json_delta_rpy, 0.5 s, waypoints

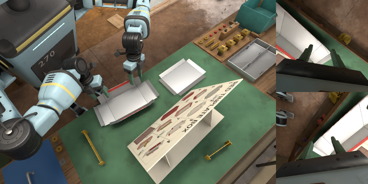R 359 -40 55, 27 1 -96, 82 53 23, 60. L 459 130 55, 11 -23 -97, 5 97 -23, 60. Base. Camera 767 -234 725, -33 39 -86, 85 51 -10

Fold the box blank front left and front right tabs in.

{"right": {"position": {"x": 9.1, "y": -3.8, "z": -5.2}, "rotation": {"roll": -3.6, "pitch": 2.8, "yaw": 9.0}, "grip": 0.12}, "left": {"position": {"x": 7.6, "y": -6.8, "z": -5.0}, "rotation": {"roll": 4.0, "pitch": -2.3, "yaw": -8.8}, "grip": 0.12}, "base": {"forward": -0.1, "left": 0.1, "turn_left": 0.0}}
